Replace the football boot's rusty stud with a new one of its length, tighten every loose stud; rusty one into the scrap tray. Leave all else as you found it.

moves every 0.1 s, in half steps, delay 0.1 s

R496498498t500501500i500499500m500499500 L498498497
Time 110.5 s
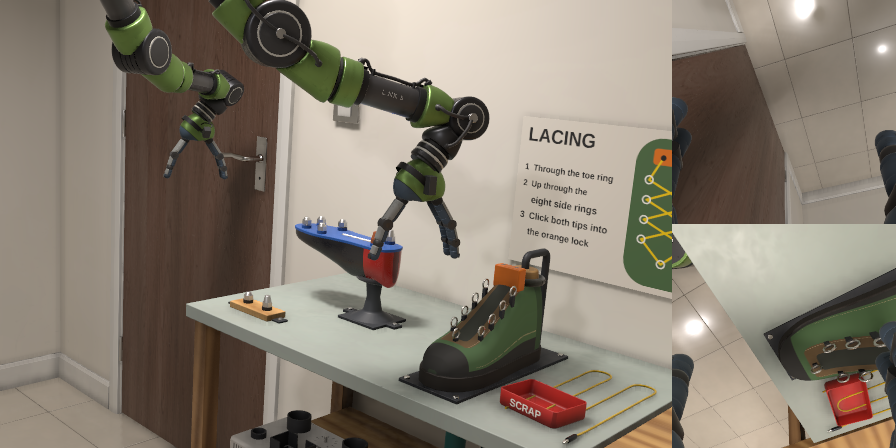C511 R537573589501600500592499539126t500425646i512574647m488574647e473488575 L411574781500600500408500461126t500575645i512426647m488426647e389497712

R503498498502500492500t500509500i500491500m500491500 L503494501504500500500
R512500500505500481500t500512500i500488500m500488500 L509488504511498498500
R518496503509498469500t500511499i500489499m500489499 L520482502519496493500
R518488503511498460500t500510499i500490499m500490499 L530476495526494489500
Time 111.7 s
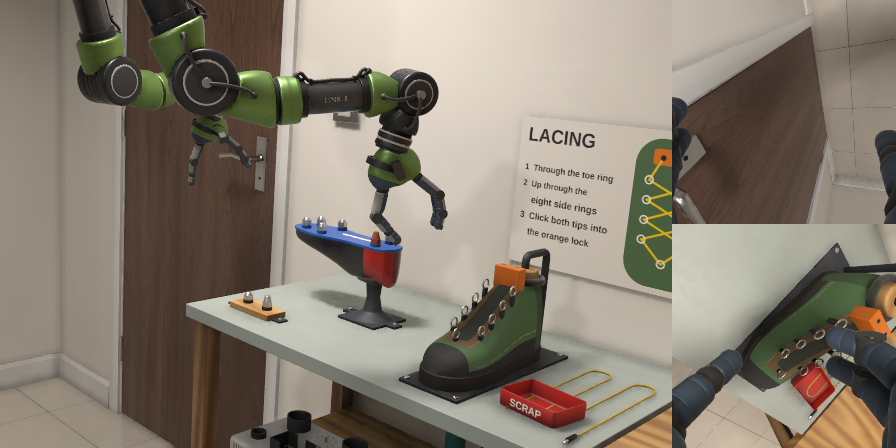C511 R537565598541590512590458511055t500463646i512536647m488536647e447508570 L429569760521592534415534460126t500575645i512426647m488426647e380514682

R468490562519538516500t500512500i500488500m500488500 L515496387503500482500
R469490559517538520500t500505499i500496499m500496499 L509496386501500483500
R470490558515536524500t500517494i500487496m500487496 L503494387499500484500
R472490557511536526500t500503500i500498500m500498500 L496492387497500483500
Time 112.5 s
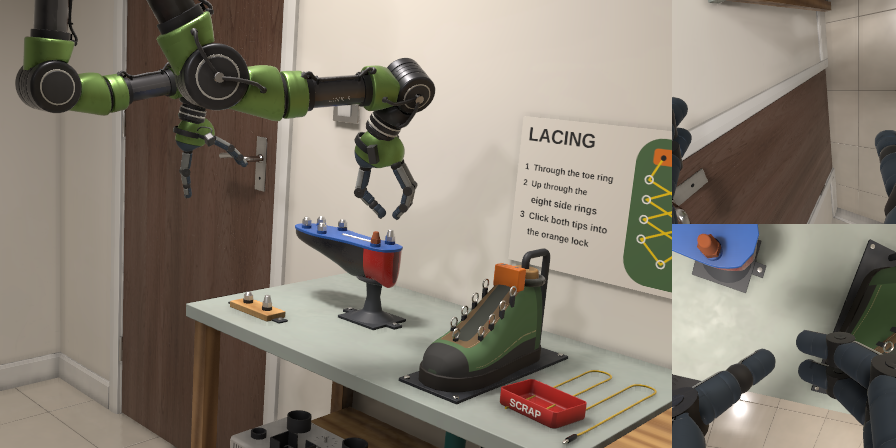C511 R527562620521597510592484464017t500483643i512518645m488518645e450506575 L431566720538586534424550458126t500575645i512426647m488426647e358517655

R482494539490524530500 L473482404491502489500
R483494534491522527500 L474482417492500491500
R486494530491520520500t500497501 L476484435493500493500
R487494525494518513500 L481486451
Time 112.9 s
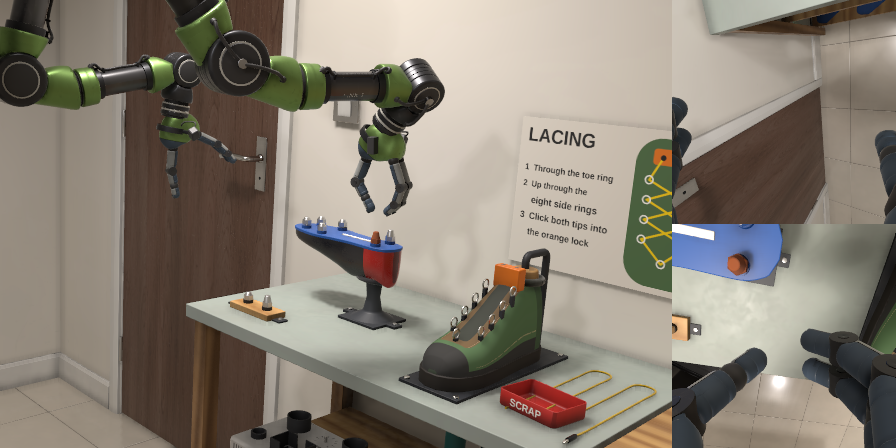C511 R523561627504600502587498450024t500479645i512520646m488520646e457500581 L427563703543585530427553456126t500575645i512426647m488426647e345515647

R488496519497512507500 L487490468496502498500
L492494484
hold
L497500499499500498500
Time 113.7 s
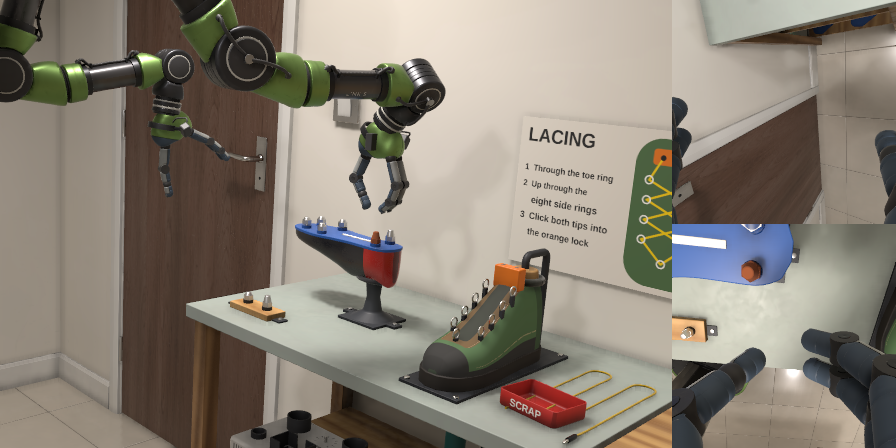C511 R522561630500600500583500444025t500478645i512521646m488521646e459498583 L425561698545585528428553456126t500575645i512426647m488426647e339513645

hold
R496498498 L498498497
hold
hold
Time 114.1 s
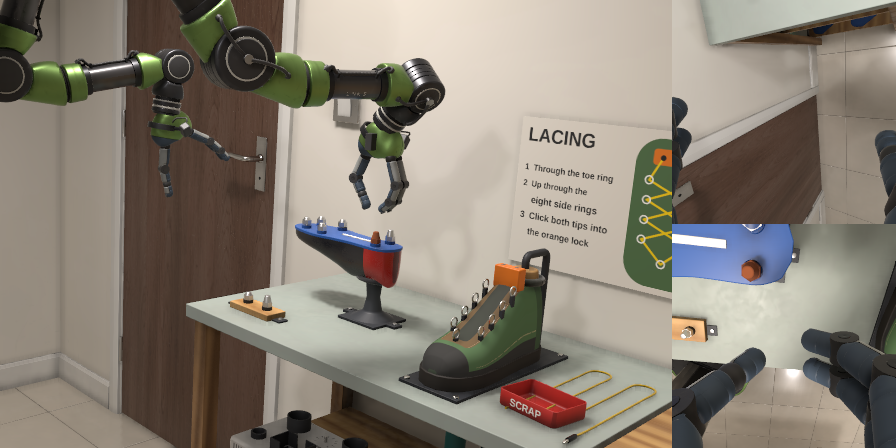C511 R522561630500600500583500444025t500478645i512521646m488521646e459498583 L425561697545585528428553455126t500575645i512426647m488426647e339513645

hold
B501500502
B506500512
B513499526
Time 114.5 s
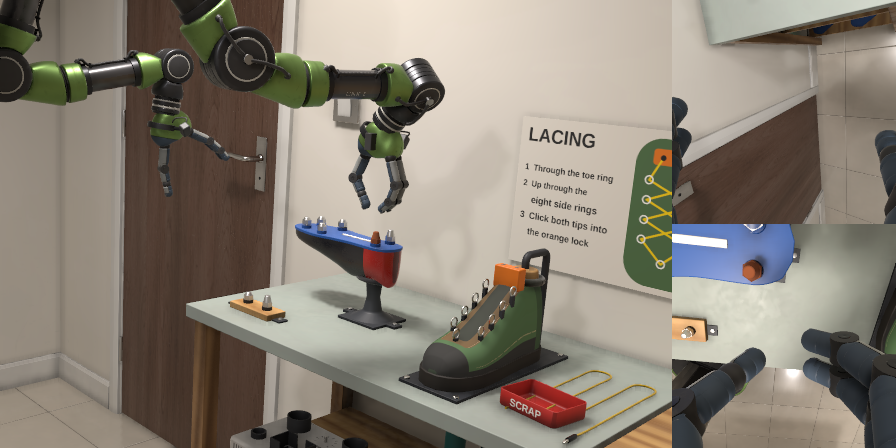C511 R522561631500600500583500445025t500478645i512521646m488521646e459498583 L424561698545585528428553455126t500575645i512426647m488426647e339513645

B518499533
B515499527
B507500513
hold
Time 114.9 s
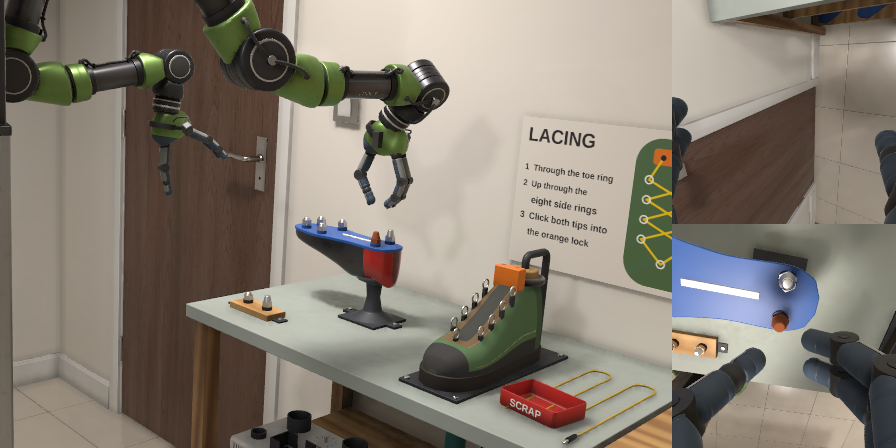C511 R526561646499600500588500452025t500478645i512521646m488521646e466498593 L423562705542585531432553449126t500575645i512426647m488426647e341513645

R488490491 L486494492
hold
hold
hold
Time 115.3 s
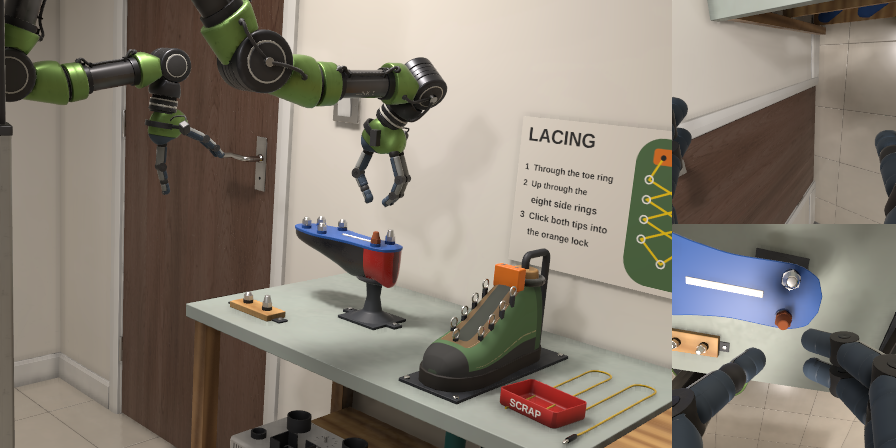C511 R523560645500600500588500452025t500478645i512521646m488521646e465499593 L421561704543585532432553450126t500575645i512426647m488426647e341513644

hold
hold
hold
hold
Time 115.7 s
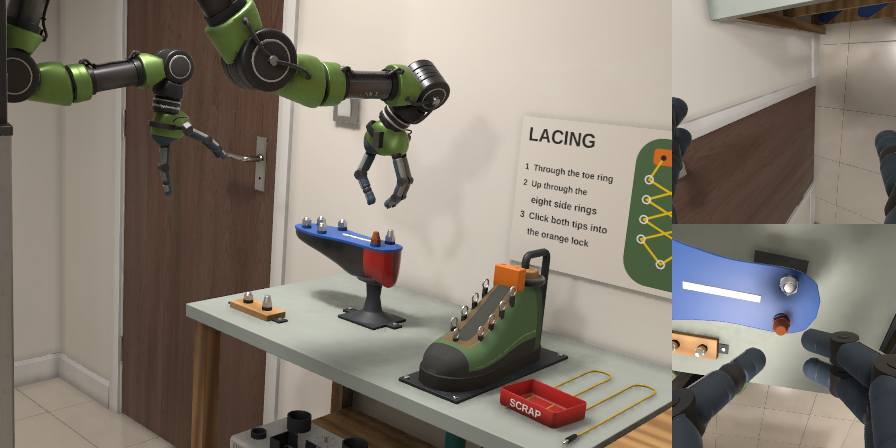C511 R525561646499600500588500452025t500478645i512521646m488521646e466498593 L423561705543585531432553449126t500575645i512426647m488426647e341513644

hold
hold
R497516499500512500500t500501500i500499500m500499500
R496534500500526500500t500506498i500496499m500496499
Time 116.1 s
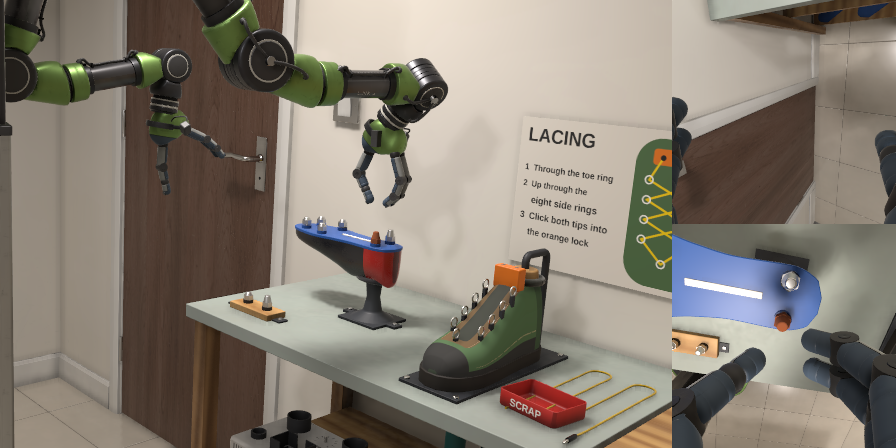C511 R524561645500600500587500452025t500478645i512521646m488521646e466499593 L422561704543585532432553449126t500575645i512426647m488426647e341513644

R493556500500544500500t500503499i500498500m500498500
R490566499500552500500t500499500i500500501m500500501
R490566499500542500500i500501501m500501501
R492558498501526497500t500498501
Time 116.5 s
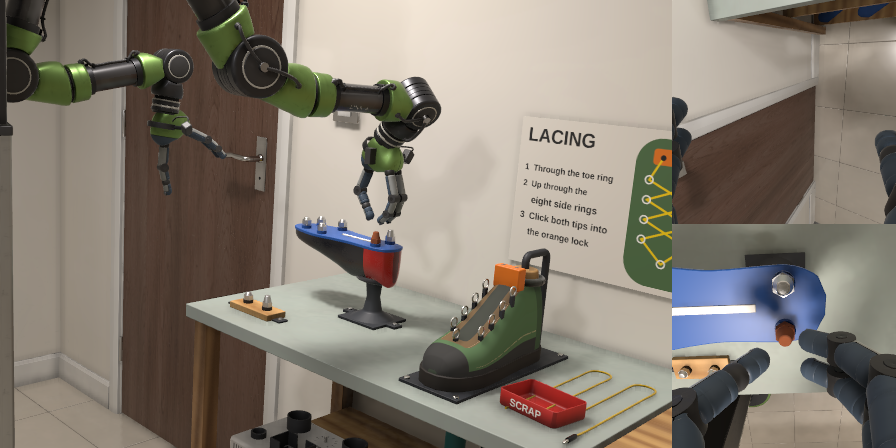C511 R523571646499600500572500431021t500480645i512519647m488519647e463501591 L422561704543585531432553449126t500575645i512426647m488426647e341513644

R496544498501512497500
R497530499
R500516500
hold
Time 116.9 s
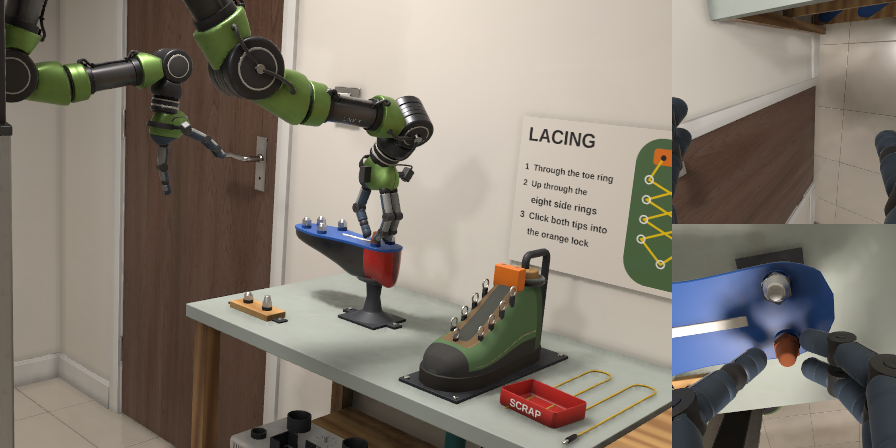C511 R523579646500600500566500425023t500479645i512519647m488519647e462502590 L422561704543585532432553449126t500575645i512426647m488426647e341513644

hold
hold
R499502498500496500500t500504500i500495500m500495500
R499508498500492500500t500505500i500494500m500494500
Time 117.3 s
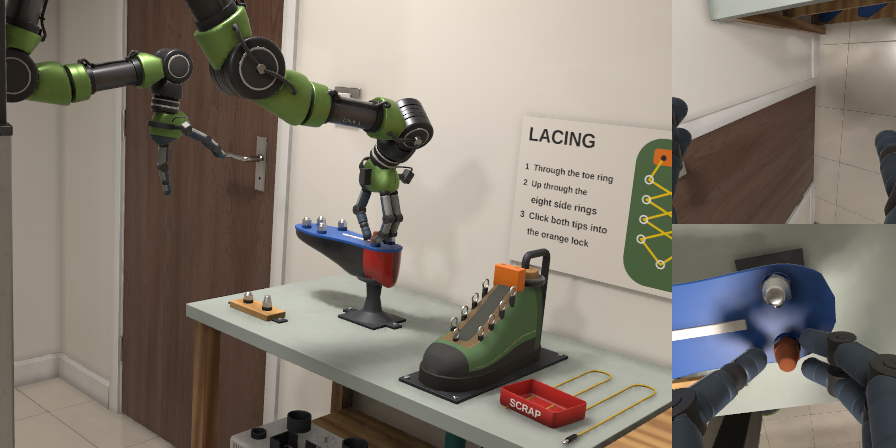C511 R523579646500600500566500425023t500479645i512519647m488519647e462502591 L422561704543585532432553449126t500575645i512426647m488426647e341513644

R502510499t500505500i500494500m500494500
Rt500505500i500494500m500494500
Rt500505500i500500499
Rt500507497i500494497m500494497
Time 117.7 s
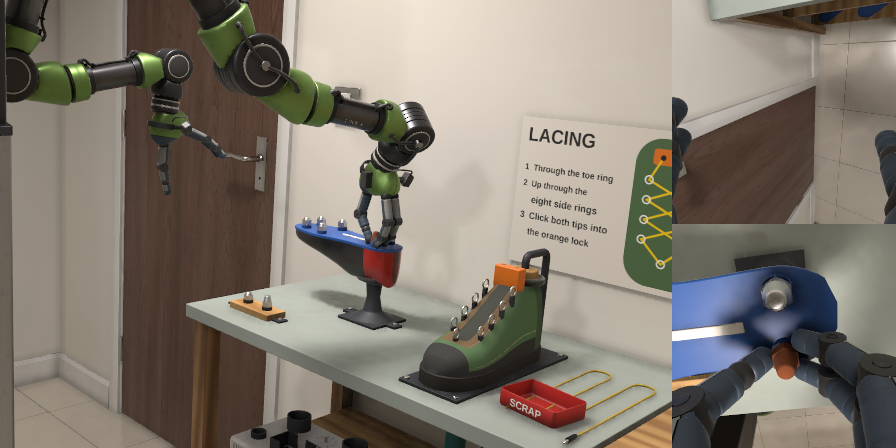C511 R524581646500600500569500427011t500485646i512513647m488513647e464500591 L422561704543585532432553449126t500575645i512426647m488426647e341513644

Rt500514493i500488495m500489495
R499500498500498500500t500515492i500487495m500488494
R499498498500490500500t500515492i500487494
R499498498500480500500t500516492i500487494m500489495
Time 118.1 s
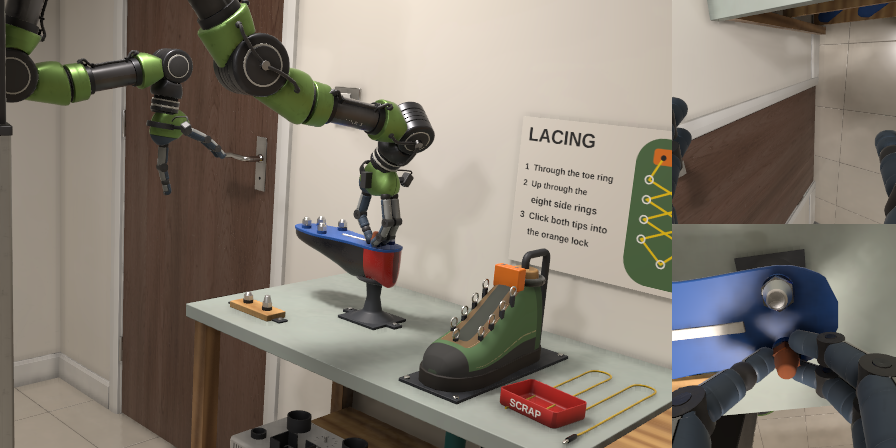C511 R523581646500600500569500428007t500487644i512512646m488510646e464500592 L422561704543585532432553449126t500575645i512426647m488426647e341513644

R497498499500466500500i500487495m500489495
R497498499502456499500t500519491i500485494m500487494
R499498498502450499500t500521489i500483493m500485493
R500498500502448499500t500523488i500480491m500484493
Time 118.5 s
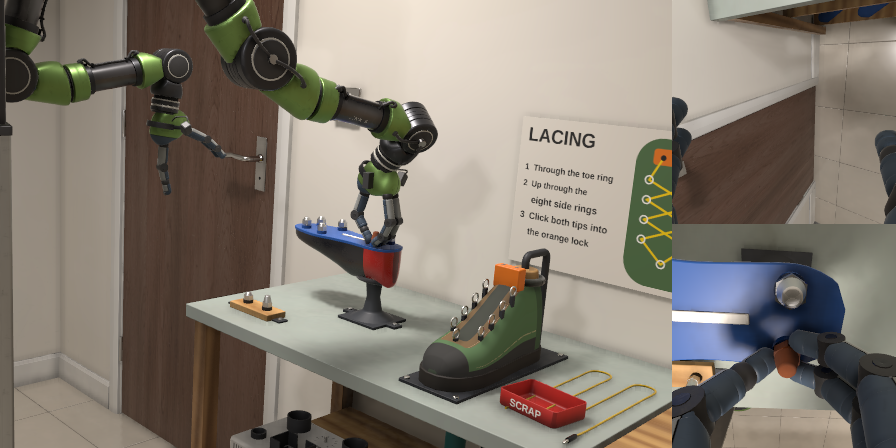C511 R523581645500600499583499444007t500487644i512512646m488509645e466498594 L422561704543585532432553449126t500575645i512426647m488426647e341513644

R500498500500446500500t500523487m500486493
R499498503502446499500i500479490
R499498503502446499500m500488494
R499498503502448499500
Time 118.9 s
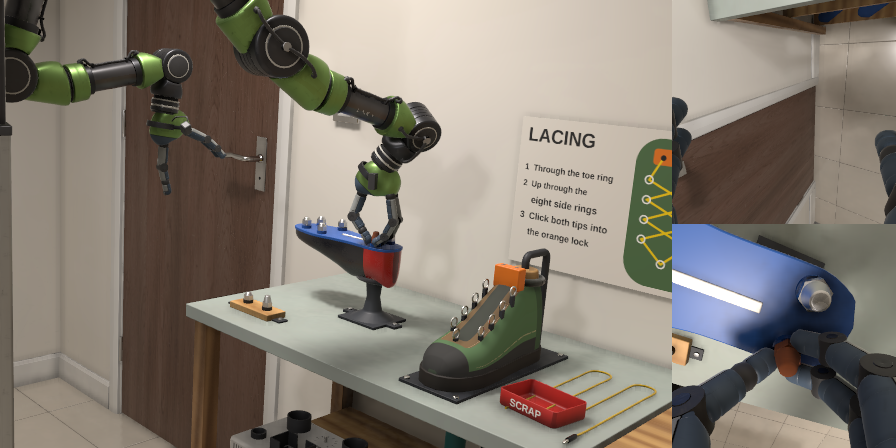C511 R523581645501600499596499472005t500488643i512513646m488506644e471492598 L422561704543585532432553449126t500575645i512426647m488426647e341513644

R499496503502464499500
hold
Rm500491495
hold
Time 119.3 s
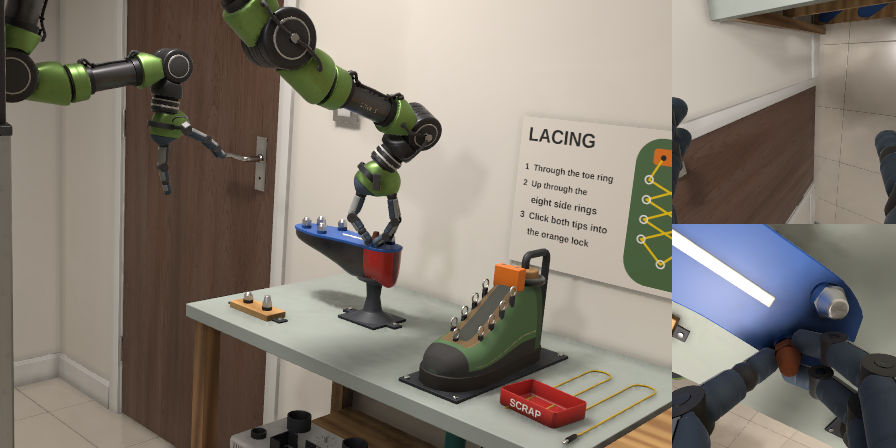C511 R523581645502600499600498491004t500488643i512514646m488505644e473489601 L422561704543585532432553449126t500575645i512426647m488426647e341513644

R500496504
hold
hold
R500490504t500516492i500483493m500494497
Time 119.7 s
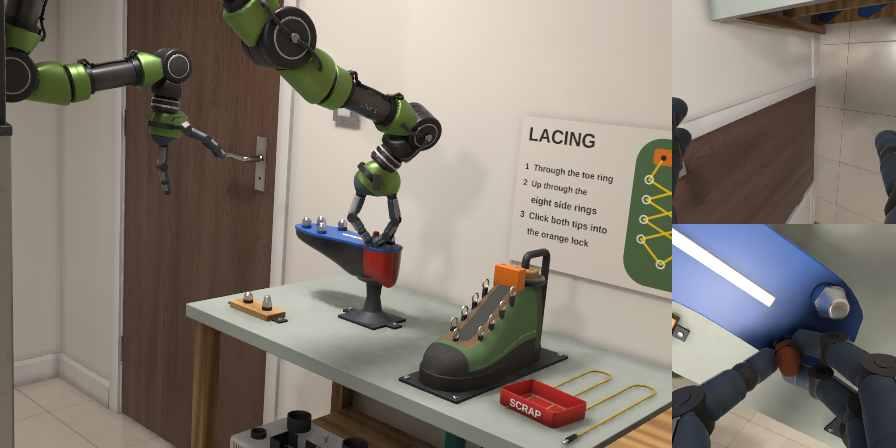C511 R523581645502600499600498492004t500488643i512514646m488505644e474489601 L422561704543585532432553449126t500575645i512426647m488426647e341513644

R499486503502504499500t500506498i500494498m500498499
R499482503503512501500t500499500i500501500m500501500
R502482503503526501500t500498500i500501500m500502500
R502482503503560501500t500497500i500502500m500504500
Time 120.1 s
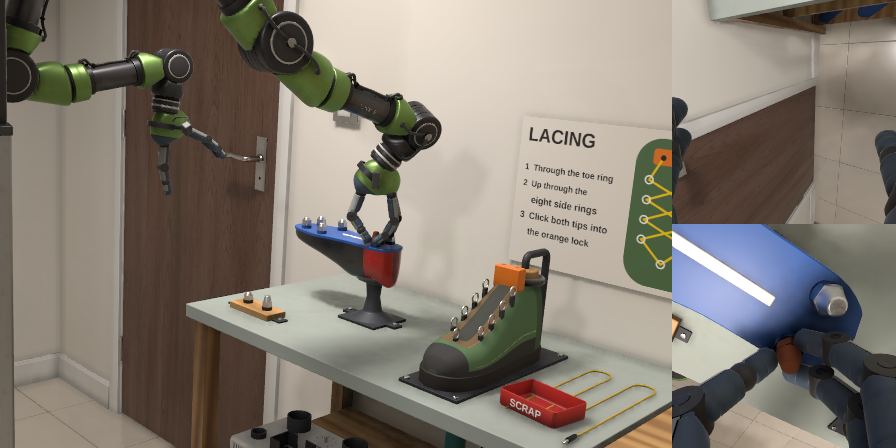C511 R523580645501600499599499487008t500486644i512517647m488506645e472491600 L422561704543585532432553449126t500575645i512426647m488426647e341513644

R502484503503594501500t500497499i500502499m500504499
R497492499503618501500
R497496499504626502500t500500499
R497498499503628501500t500500501i500501500m500506501
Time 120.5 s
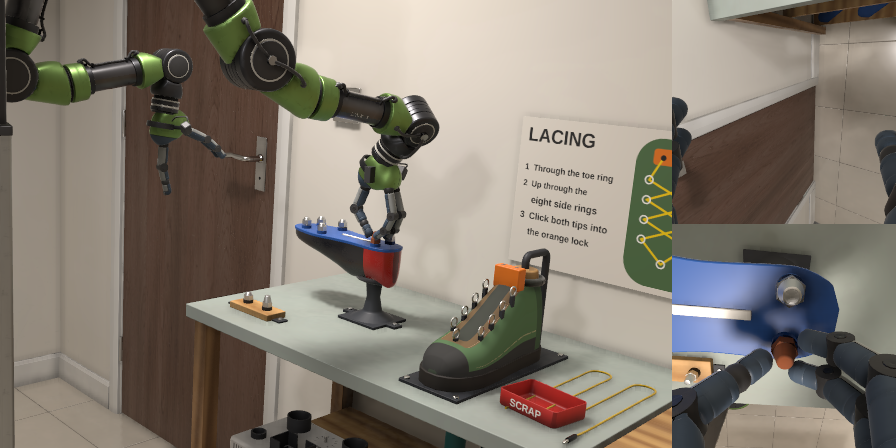C511 R523578646501600499577499436014t500483643i512518646m488510644e466498594 L422561704543585532432553449126t500575645i512426647m488426647e341513644

R497498499503628501500t500498502m500508502
R497498499500626500500t500497502m500507502
R497500499500626500500t500497501
R497500499502626499500t500498501m500503501
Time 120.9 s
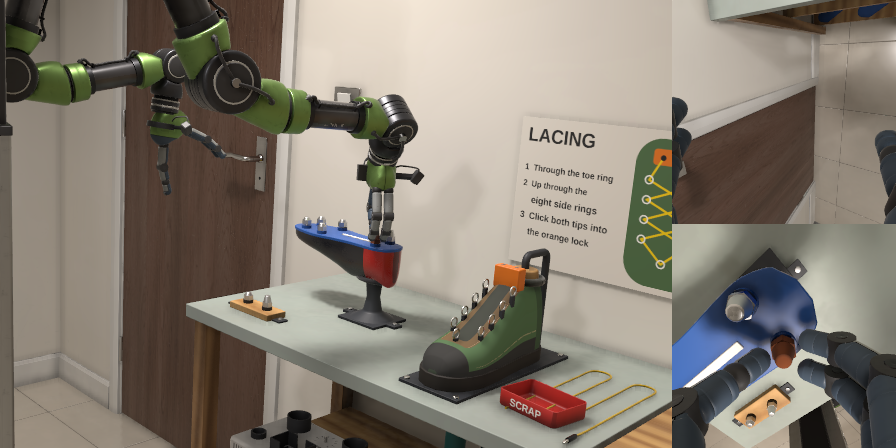C511 R524578645500600499508499400019t500481645i512519646m488517646e453508586 L422561704543585532432553449126t500575645i512426647m488426647e341513644

R498498501502620499500
R499498503503584498500
hold
hold
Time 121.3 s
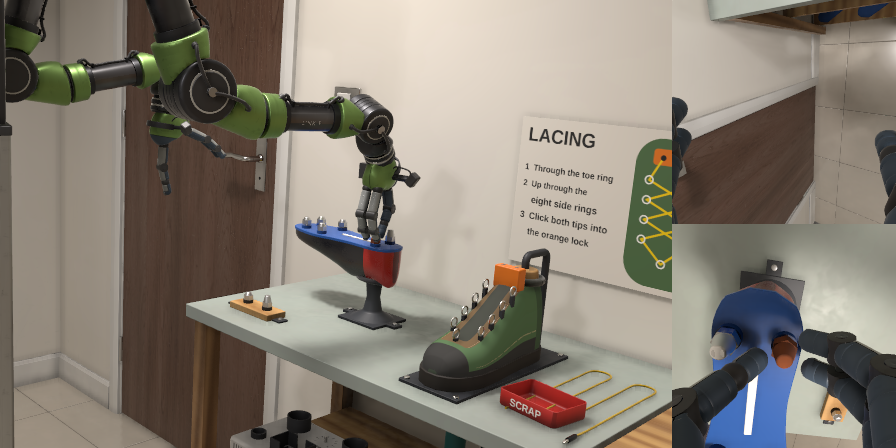C511 R524578646500600501447500415022t500480646i512519646m488519646e444512583 L422561704543585532432553449126t500575645i512426647m488426647e341513644

hold
R498498497
hold
Rt500504500i500497500m500496500
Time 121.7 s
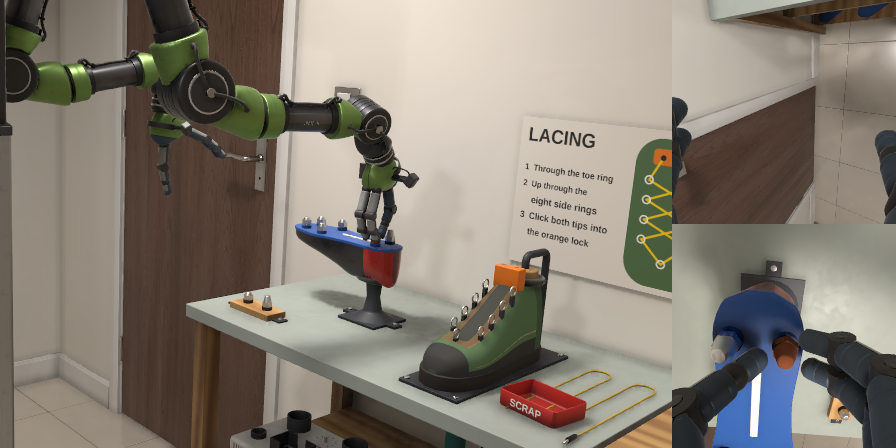C511 R524578646500600501445501417022t500480646i512519646m488519646e443512582 L422561704543585532432553449126t500575645i512426647m488426647e341513644

R497500499t500505500i500496500m500495500
R498502501498496501500t500505500i500496500m500495500
Rt500505500i500496500m500495500
R500500500500492500500t500505500i500496500m500495500
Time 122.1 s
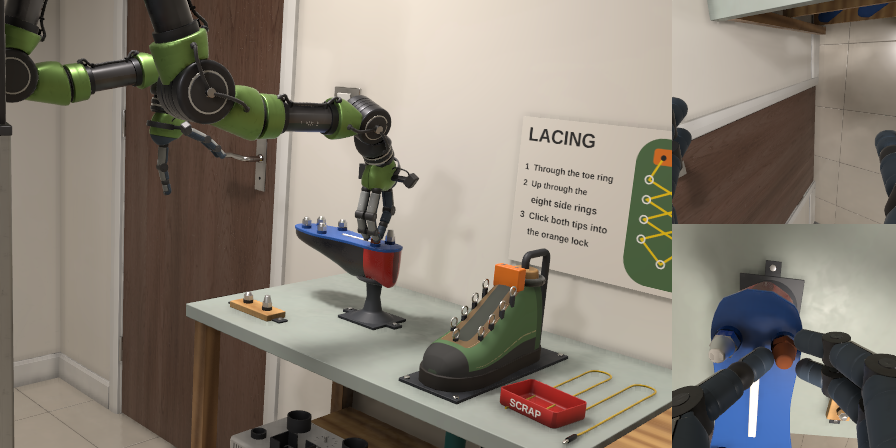C511 R524578646500600500446500416013t500485646i512515646m488515647e443512582 L422561704543585532432553449126t500575645i512426647m488426647e341513644

R499500498500484500500i500496500
R498500497500472500500t500502499i500499500m500499500
R496500498500450500500t500505497i500498499m500497498
R496500498500428500500
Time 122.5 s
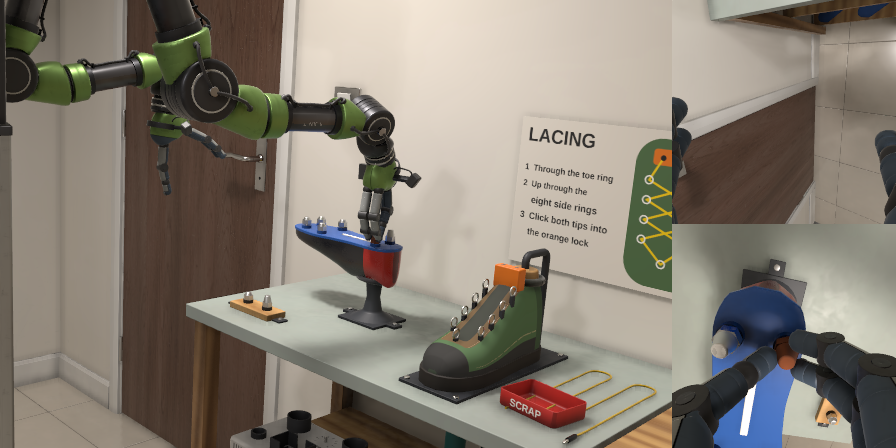C511 R524578646500600500456500410008t500487646i512512646m488511647e444512583 L422561704543585532432553449126t500575645i512426647m488426647e341513644

R496500498500400500500t500507498i500497499m500497499
R496500498500380500500
R496500498501370502500
R496500498501366502500t500507498i500497499m500498500
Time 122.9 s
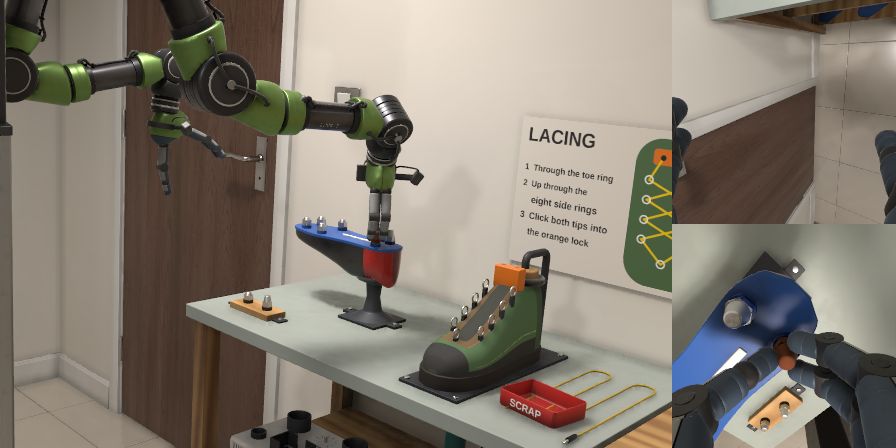C511 R524578646501600499517499401005t500488645i512511646m488510646e451509585 L422561704543585532432553449126t500575645i512426647m488426647e341513644

R495500496501364502500t500507497i500496499m500496499
R495500496500364500500t500508496i500495498
R497500495499364498500t500509496m500495498
R497500495499366498500
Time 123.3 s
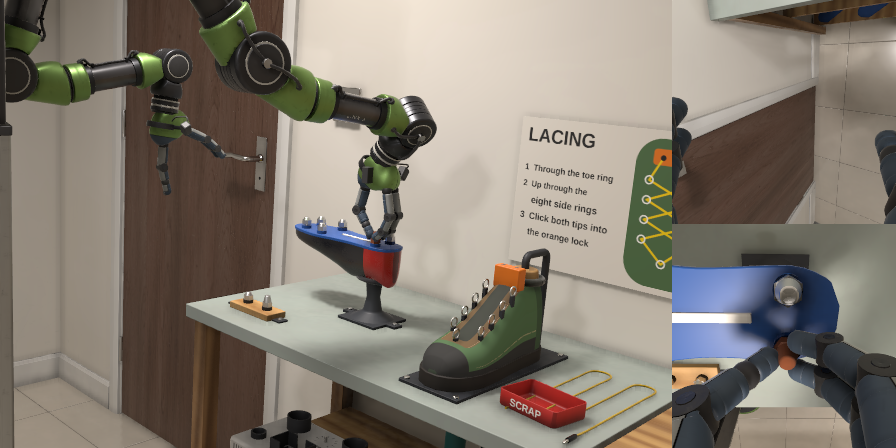C511 R523578646502600500584499446005t500488645i512511646m488510646e464500592 L422561704543585532432553449126t500575645i512426647m488426647e341513644

R497500495498366497500t500510496i500494498m500494498
R497500495498366497500
R498500497499364498500
R500500496497364499500
